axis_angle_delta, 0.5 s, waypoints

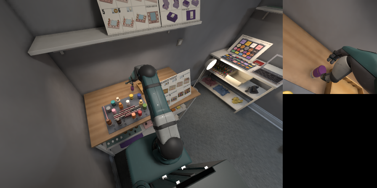R 752 2 116, 2 -2 -100, 100 0 1, 46, tips 15 16 124, 24 77 125, 7 78 125. Base. Head -19 51. Camera 12 148 860, 60 -21 -77, -33 -94 0

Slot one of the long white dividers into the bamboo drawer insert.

position: -4.3 0.2 0.5; rotation: -0.53 -0.16 0.83 1.5; gripper: 1.8; thumb: 0.0 1.6 0.0; index: 0.0 -1.4 0.0; middle: 0.0 -1.4 0.0
